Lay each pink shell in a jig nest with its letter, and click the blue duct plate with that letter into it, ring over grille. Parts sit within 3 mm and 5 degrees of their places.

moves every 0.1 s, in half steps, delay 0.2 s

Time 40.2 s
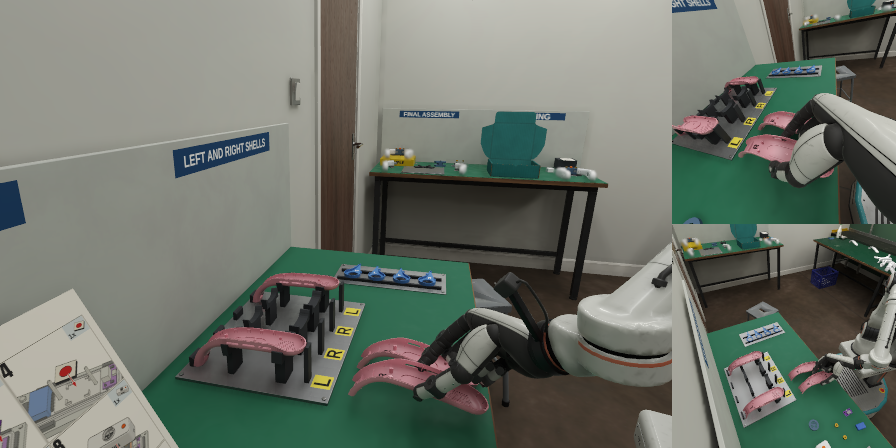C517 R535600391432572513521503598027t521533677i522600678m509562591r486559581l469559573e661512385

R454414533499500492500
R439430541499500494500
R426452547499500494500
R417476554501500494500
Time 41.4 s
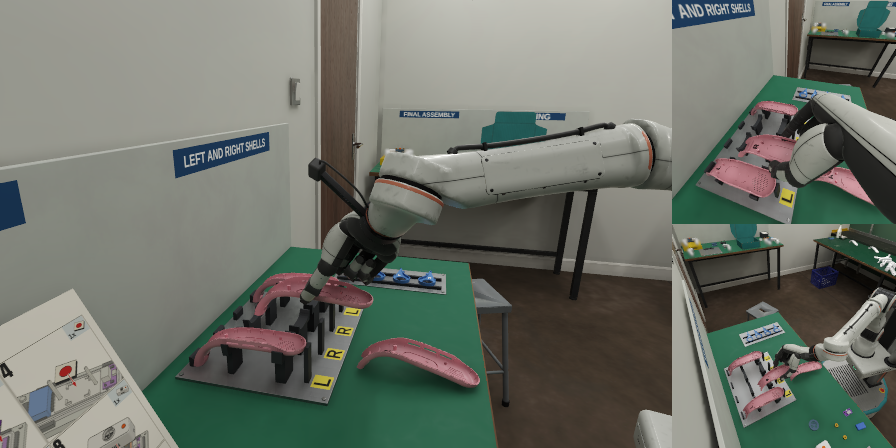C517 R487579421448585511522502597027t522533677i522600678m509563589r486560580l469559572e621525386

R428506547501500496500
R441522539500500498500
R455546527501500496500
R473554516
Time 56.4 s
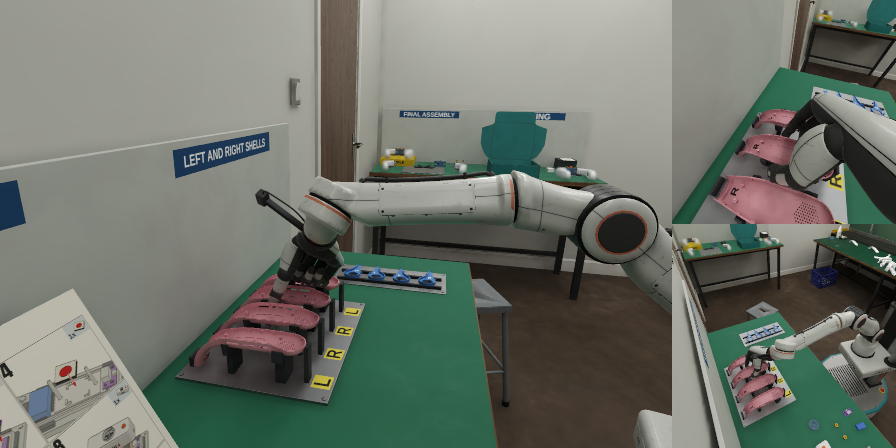C517 R473600455455589507525505597037t521526677i521606678m509562600r486557588l469556579e600544400

Rm500500502r500500503l500500502
Rr500500503l500501502
hold
Rl501501502
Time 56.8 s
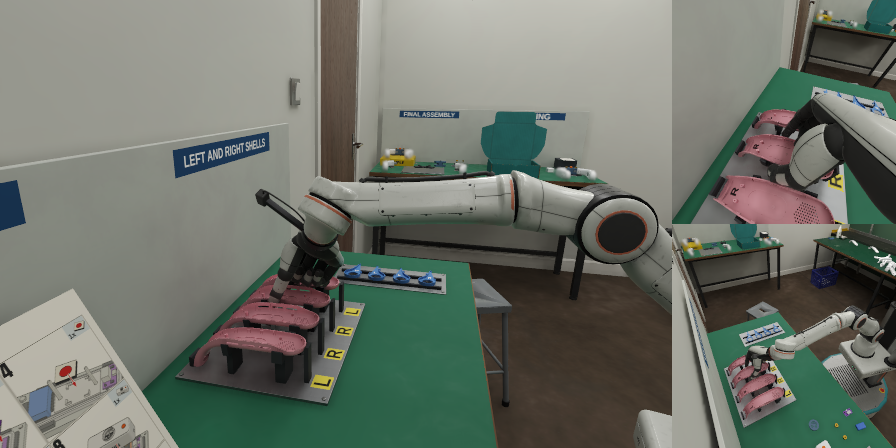C517 R473600455455589507525505597037t521526677i521607678m509562605r486557593l469555583e600544400

R504498501
hold
R504498503
R504498503
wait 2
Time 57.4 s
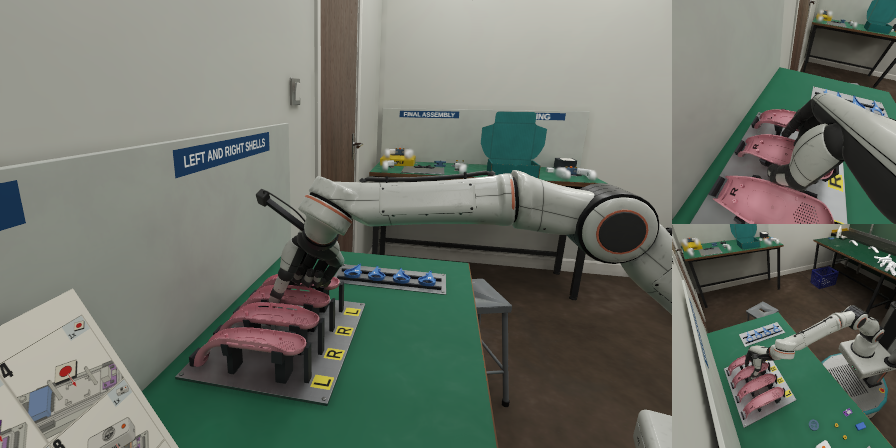C517 R473600455455589507525505597037t521526677i521607678m509562605r486557594l470555585e600543400

R504474501
R504452501
R502444500i500499500
R502456500
R502474500
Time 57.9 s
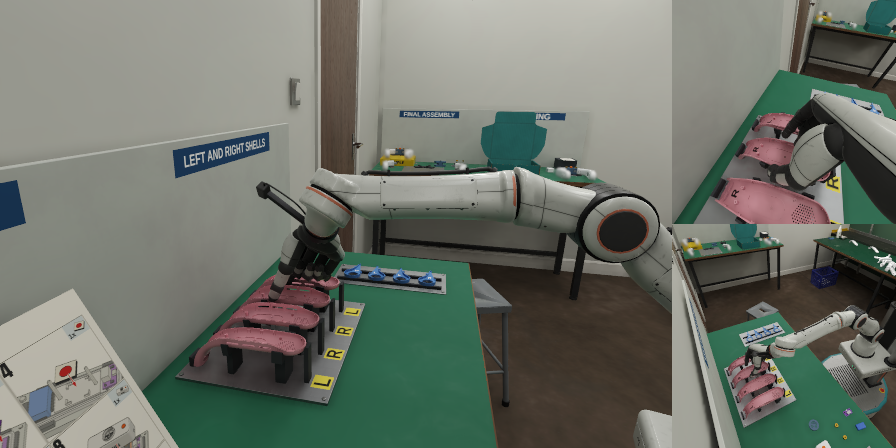C517 R473593455454589507525505597038t521526677i521608678m509562605r486557594l470555585e600543400

hold
hold
hold
hold
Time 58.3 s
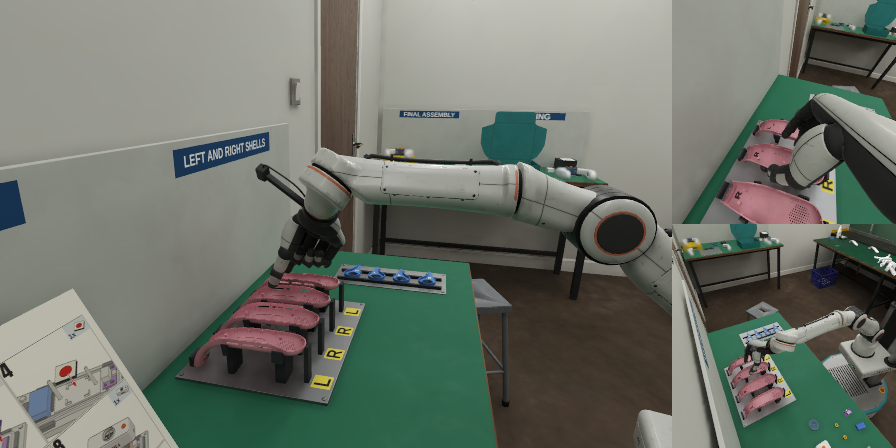C517 R473589455455589507525505597037t521526677i521607678m509562605r486557594l470555585e600544400

Rt500496501i499506501
Rt500483502i499519502
Rt500470501i500527501
Rt501468498i501528498
Rt501477496i501521496
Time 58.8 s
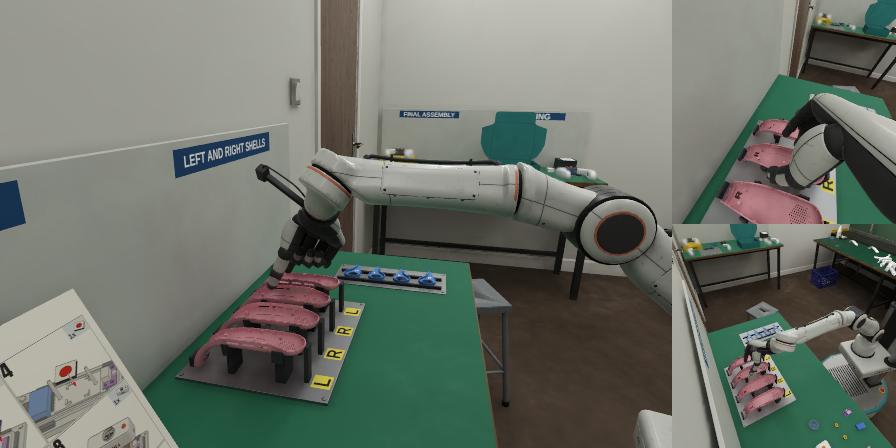C517 R473589455455589507525505597057t521514679i520622680m509562605r486557594l470555585e600544400

hold
hold
hold
hold
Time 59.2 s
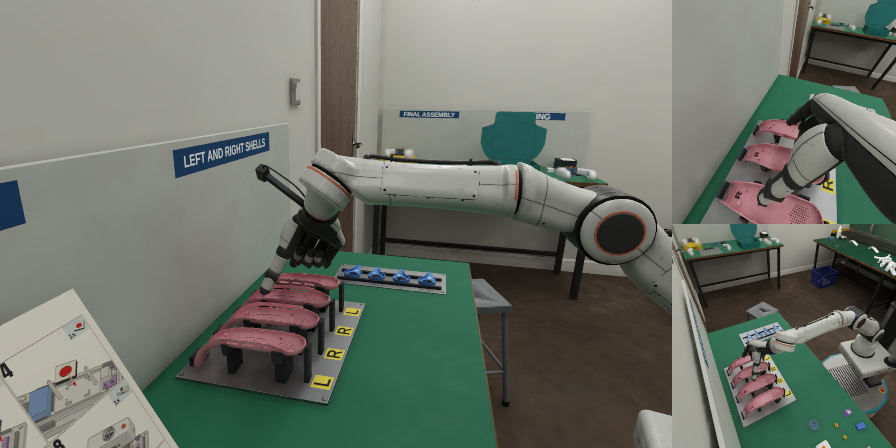C517 R473589455455589507525505597099t522485675i521648676m509562605r486557594l470555585e600544400

R524496514500506500500t500508501i500497501
R546496528500514500500t500514502i500492502
R571496539500522500500t500516501i500489502
R586498548502526498500t500512500i500489500
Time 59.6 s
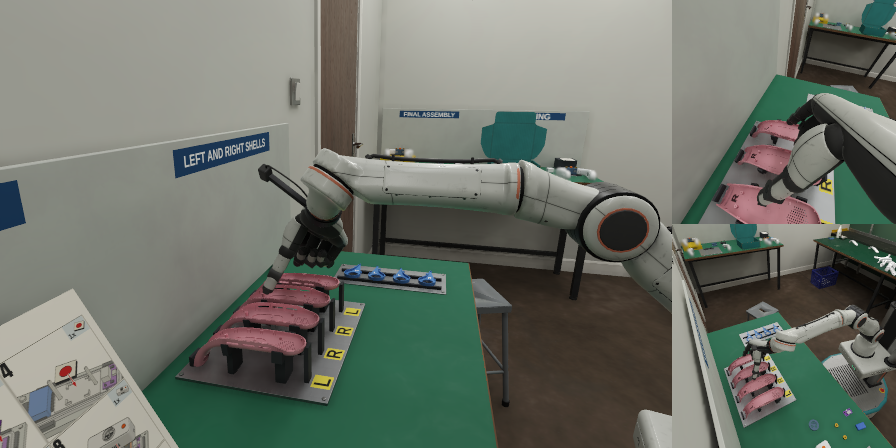C517 R479589459455589510531505595085t522496677i522642678m509562605r486557594l470555585e603541400

R591498551502528498500t500511500i500489500
R593498551502530498500t500512500i500490500
R591500551502530498500t500513500i500488500
R591500553502530498500t500511500i500489500
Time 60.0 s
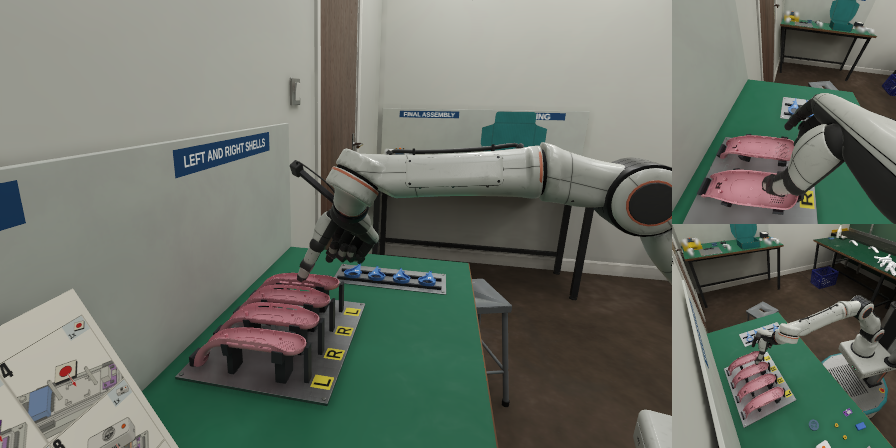C517 R496589469457588519548504588064t522509677i522628678m509562605r486557594l470555585e612532401

R591500553501532496500t500509496i500489500
R591498551501530496500t500508490i500489492
R591498553503530496500t501509482i500489486
R591498553502530498500t500505488i502489480
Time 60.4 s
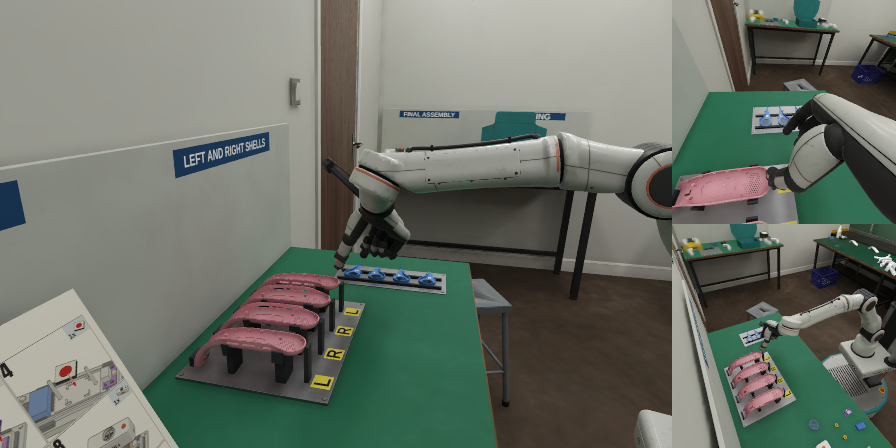C517 R516589481463588529566503575042t522524672i522612676m509562605r486557594l470555585e620527403

R591500553502532498500t501503491i501496491
R589498552502532498500t501503494i501497493
R589500552503530496500t500503497
R585500550503528496500t501502499i500498498
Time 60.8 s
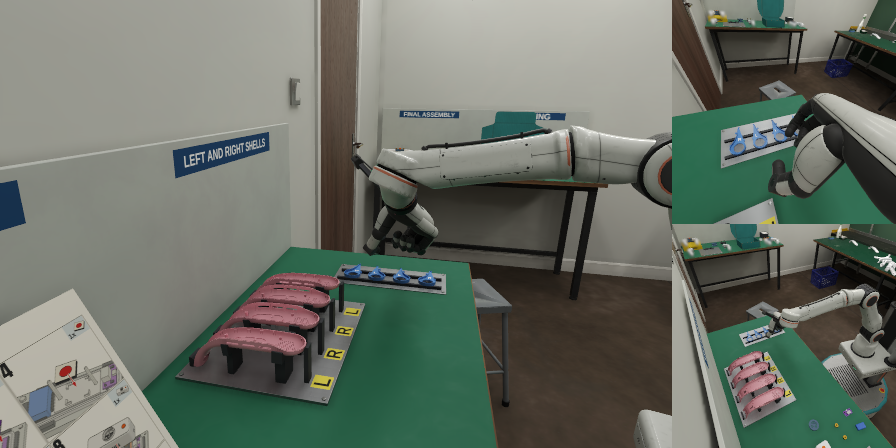C517 R535589493470588538581502559030t523531657i523602659m509562605r486557594l470555585e625524406

R569500539502524498500t502501499
R546498528500518498500t500500499
R524498514t499500499
hold
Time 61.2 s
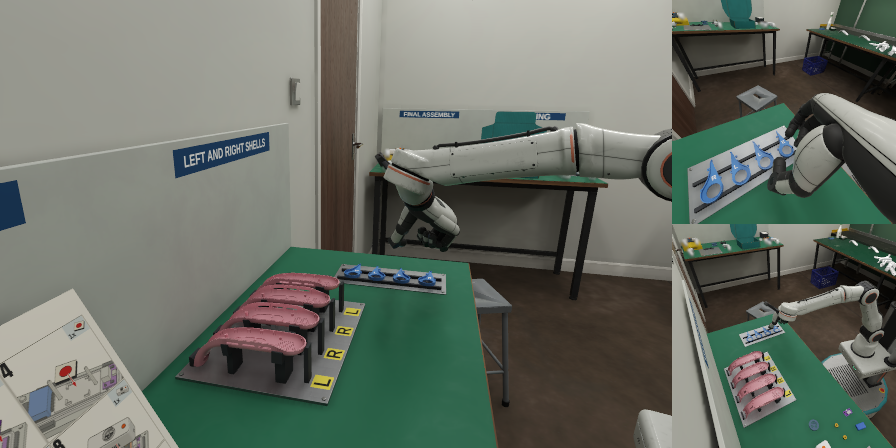C517 R550589501478588543589501545027t524533655i523600657m509562605r486557594l470555585e628523408

hold
hold
hold
hold
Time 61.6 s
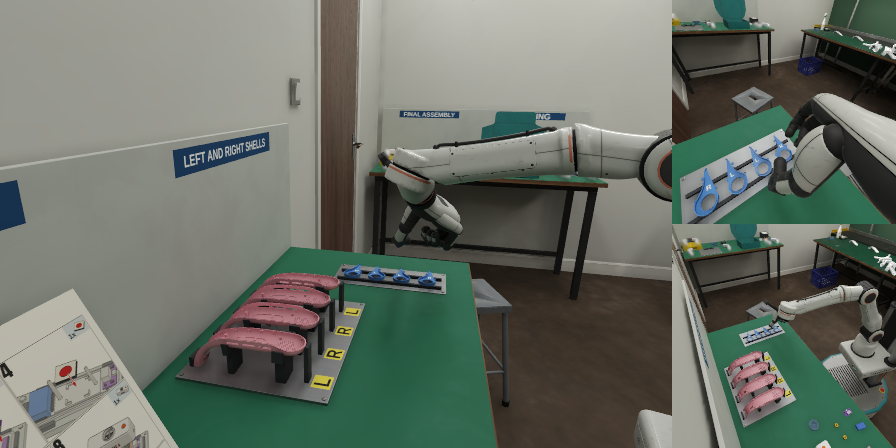C517 R551589502479588543590500544027t524533655i523600657m509562605r486557594l470555585e628523408

hold
R500498498
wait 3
B504500500
B517499500
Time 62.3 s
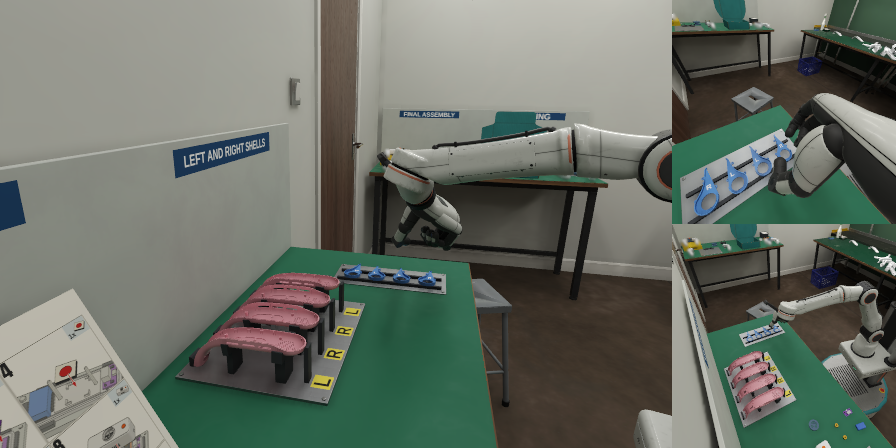C517 R551589502479588543590500544027t524533655i523600657m509562605r486557594l470555585e628523408

B533498500
B545497500
B548497500
B544497500
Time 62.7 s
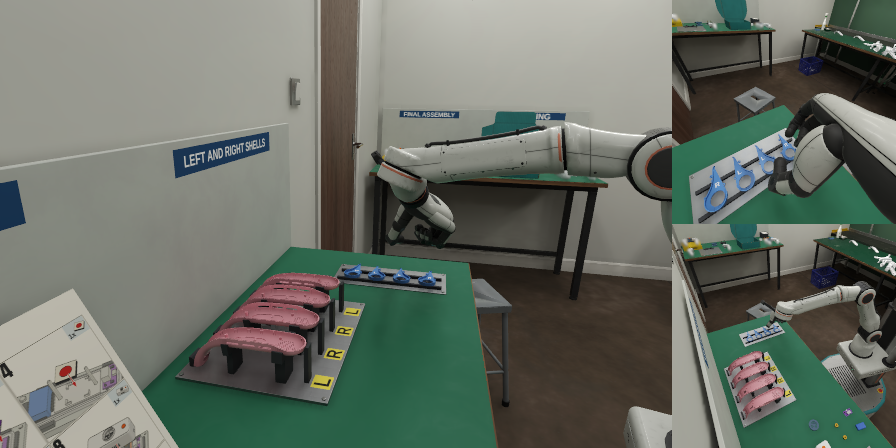C517 R543589506479588543590500544027t523533655i523600657m509562605r486557594l470555585e617523414

B532498500
B516499500
R507496497
hold
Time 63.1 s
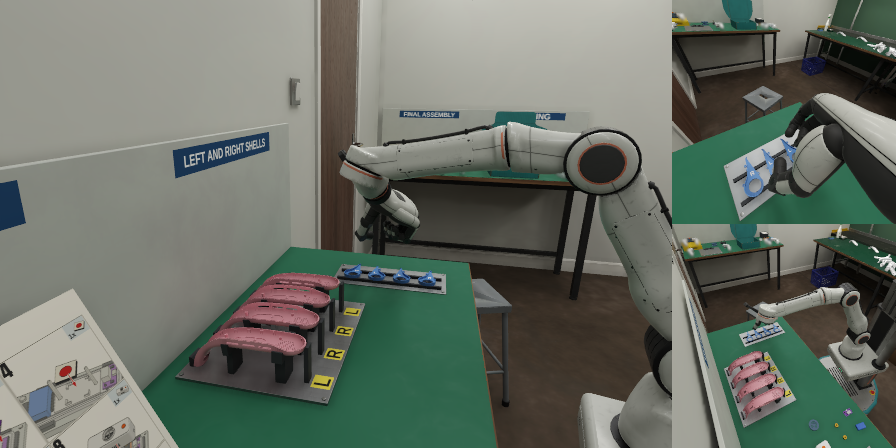C517 R527589515479588543590500543027t523533655i523600657m509562605r486557594l470555585e605523421

hold
hold
hold
hold
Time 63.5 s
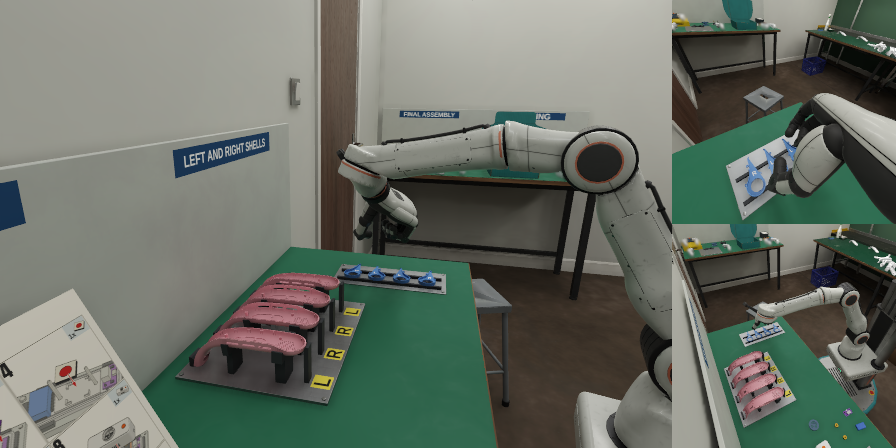C517 R528589514479588543590500544027t523533655i523600657m509562605r486557594l470555585e605523421

hold
R502524500
R502550500
R500572500
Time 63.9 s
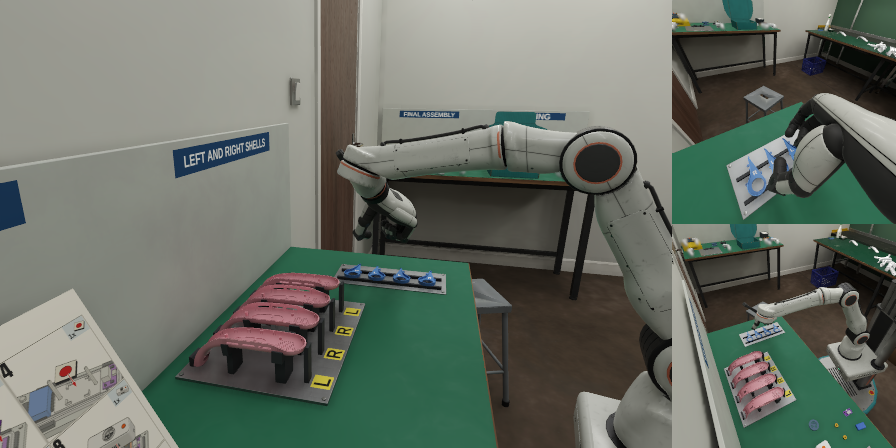C517 R528591515479588543590500544027t523533655i523600657m509562605r486557594l470555585e605524421

R502576498
R503568496502500502500
R502548498
R502524498500500500500
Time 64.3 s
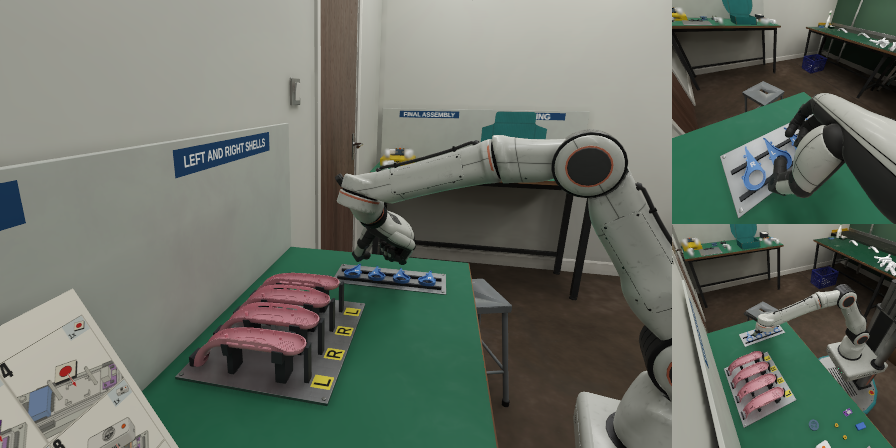C517 R528607515479587544590500543027t523533655i523600657m509562605r486557594l470555585e602525423

hold
hold
hold
hold
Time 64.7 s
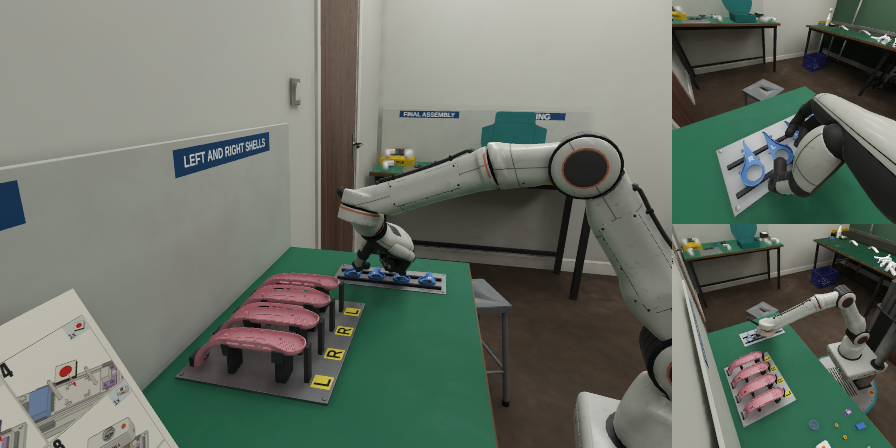C517 R528610514479587544590500543027t523533655i523600657m509562605r486557594l470555585e602526423

hold
R500512502
R497526504
R499530504
R502524500
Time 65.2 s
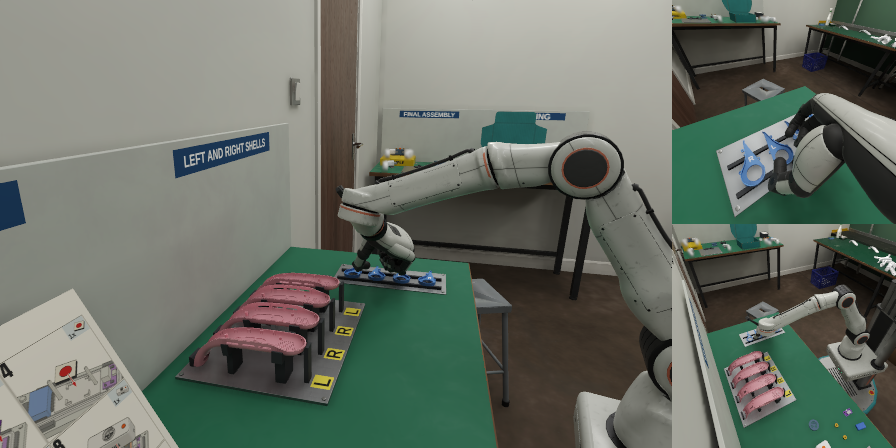C517 R528612515479588544590500543027t523533655i523600657m509562605r486557594l470555585e600527424

R502512498
hold
R502498500
hold
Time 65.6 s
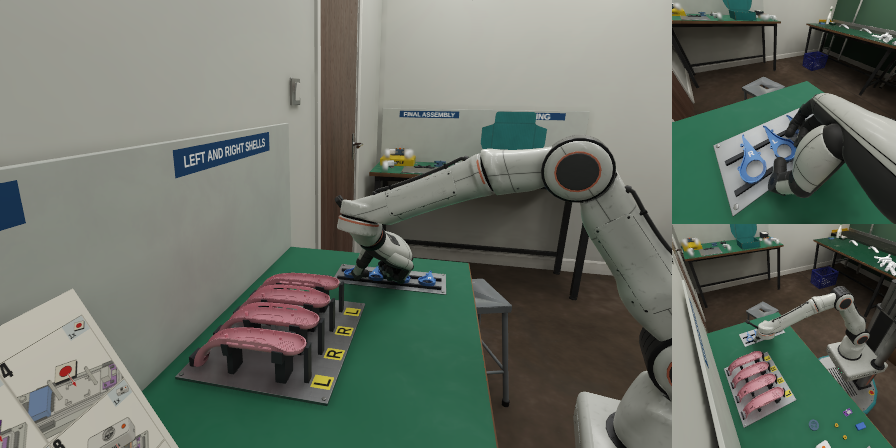C517 R528616515479587544590500543027t523533655i523600657m509562605r486557594l470555585e600527424

Rt500505500i500497500
Rt501507500i501495500
Ri501495500
Ri501495500
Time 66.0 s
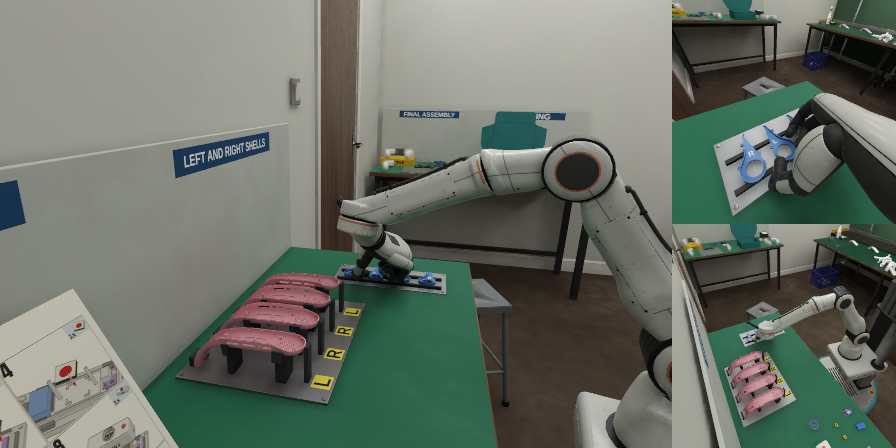C517 R528617515479587544590500543021t524537655i524597657m509562605r486557594l470555585e600527424

Rt500499499i500498499
Rt499501499i500496498m500500497r500500497l500500498
Rt500503498m500499495r500500496l501500496
Rr500500496
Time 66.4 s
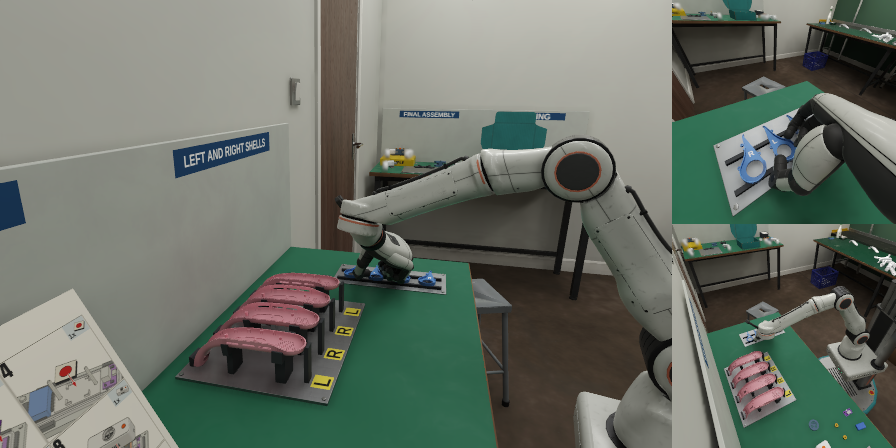C517 R528617515479587544590500543021t524536655i524595657m509562605r486557593l470555584e600527424

Rt501506499i501495499m500500495r500500496l501501496
Rt500505499m500500495r500500496l501501496
Ri501495498m500500496r500501496
R500494498m500500496r500501496l500501497
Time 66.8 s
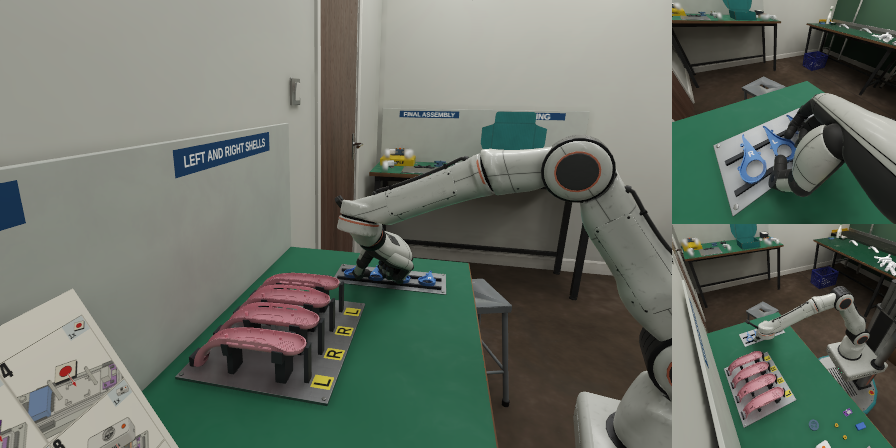C517 R528617515479587544590500543020t524537655i524595657m509562598r486557587l471556579e600527424

R499474496500496500500m500500496r500501496l500500497
R498448490500492500500m500500496r499501496l500501497
R492428472500482500500m500501496r499501497l500501497
R483420455500472500500
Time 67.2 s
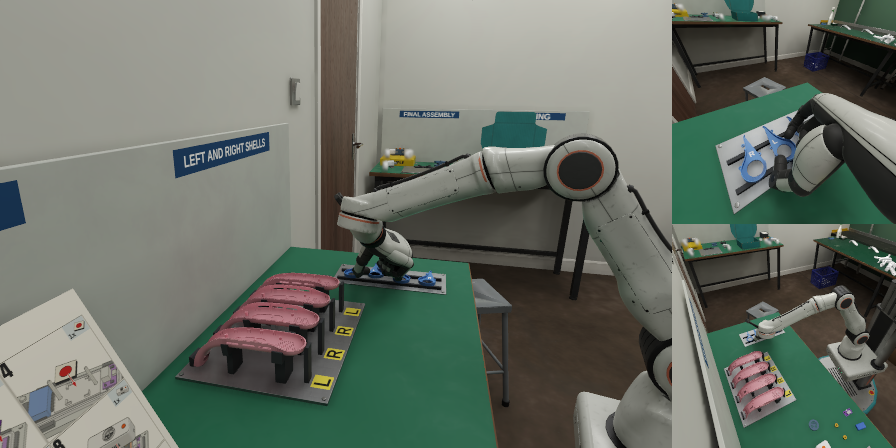C517 R527611514478587543589500546020t524537655i524595657m509561592r486558582l470557575e602526423

R477424442500466500500m500502498r500502498l500501499
R474436433500464500500
R471458427500464500500
R464472417500464500500r499502499
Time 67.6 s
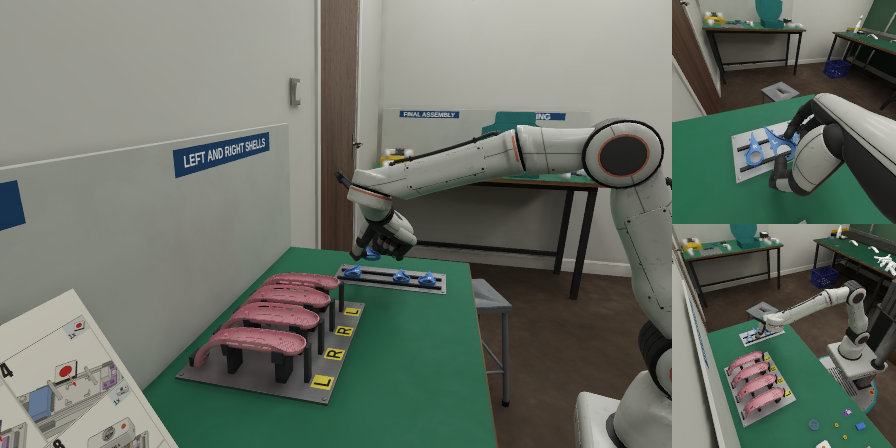C517 R522596502469588537576500566021t524537655i524595657m509564589r486560580l469559573e613518414

R461488413500464502500
R461496411500464502500
R462498409498464500500
R460498409498464500500
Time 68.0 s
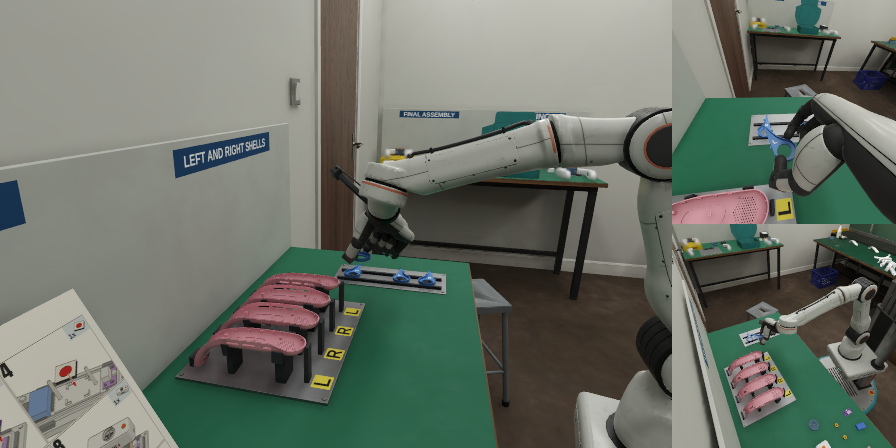C517 R513593483460587527555499583021t524537655i524595657m509564589r485561580l469559573e621515408

R459498411498464502500
R459500411498464502500
R460498409498462502500
R460498409500462502500
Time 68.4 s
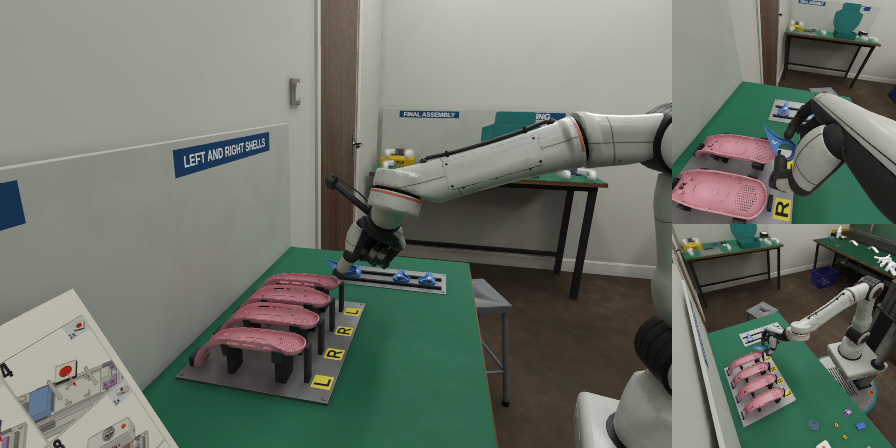C517 R503592462454588515531499595021t524537655i524595657m509564589r485561580l469559573e626514404

R459498411500464502500
R459498411498464500500
R457498412498464500500
R457498410498462502500
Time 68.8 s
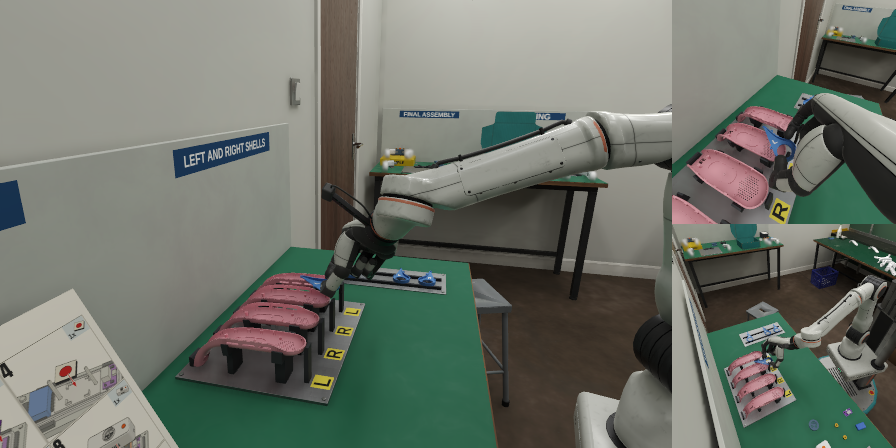C517 R494593442452588503504499600021t524537655i524595657m509564589r485561580l469559573e628513402

R457500410498462502500
R457498412498464502500
R457498412498464502500
R460500419498466502500
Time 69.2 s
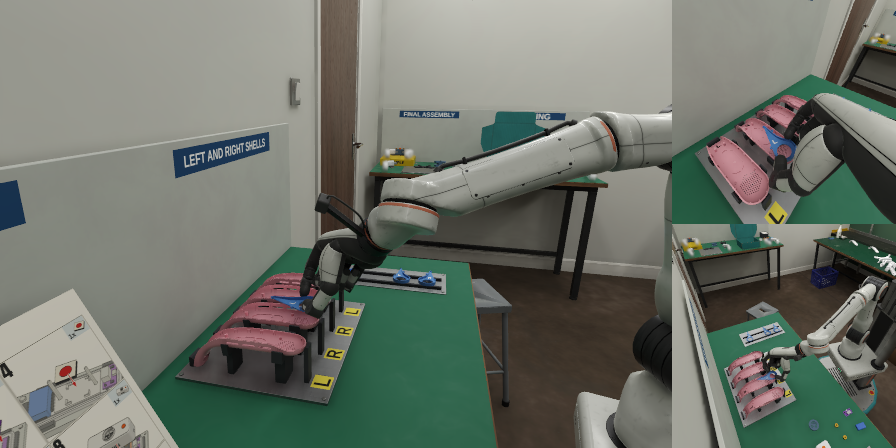C517 R483593419454588488474499597021t524537655i524595657m509564589r485561580l469559573e626513400

R472512445498472502500
R488522476498480502500
R497516495498490502500
hold
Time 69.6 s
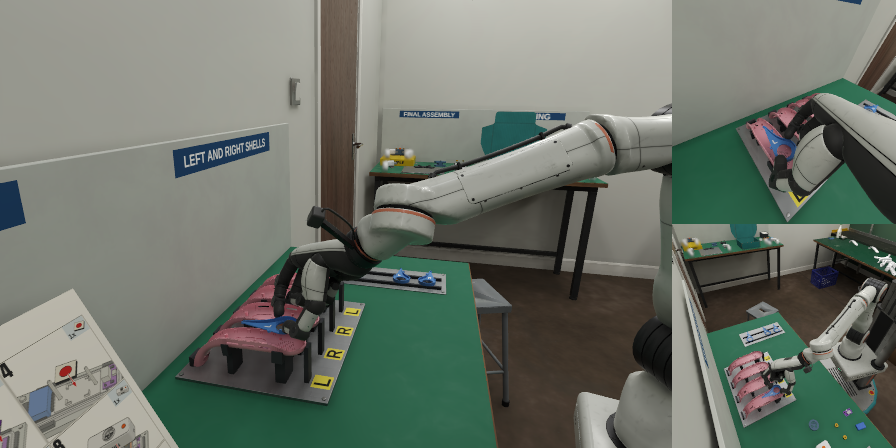C517 R478595408456588480458499591021t524537655i524595657m509564589r485561580l469559573e624514399

hold
hold
hold
hold
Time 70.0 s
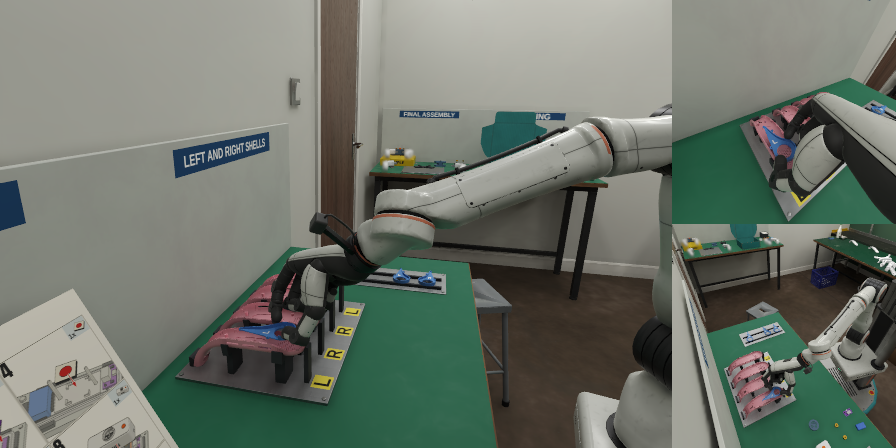C517 R478596408456587479457500590021t524537655i524595657m509564589r485561580l469559573e624514399

R504498503
hold
hold
R502498502
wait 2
R501504504498500502500
R501510506496502501500
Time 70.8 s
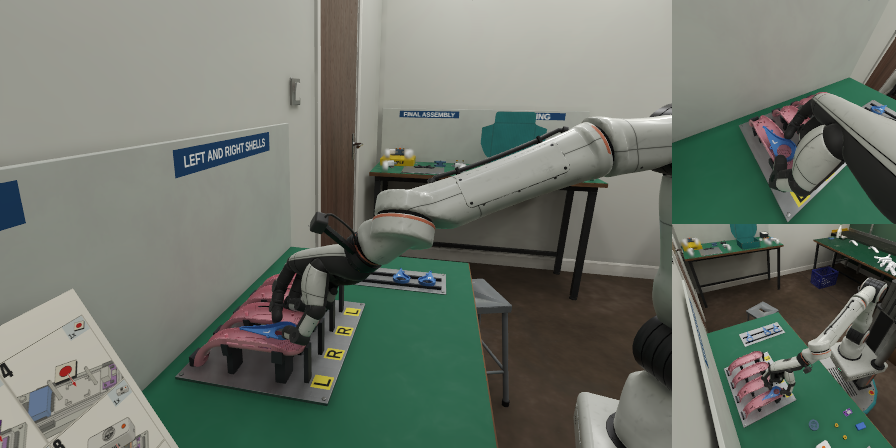C517 R478596408456587479457500590021t524537655i524595657m509564589r485561580l469559573e624514400

R501514506
R502516502498500500500
R502516500
R502514500
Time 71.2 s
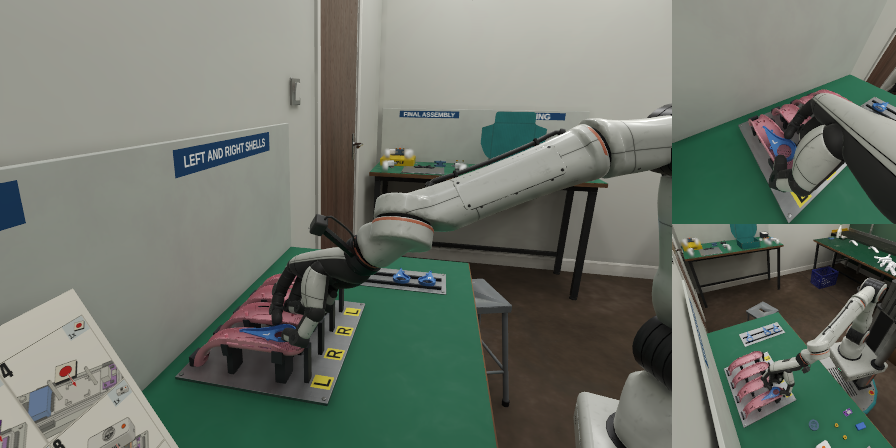C517 R478599409456587478458502591021t524537655i524595657m509564589r485561580l469559573e623514400

hold
hold
R502498502
hold
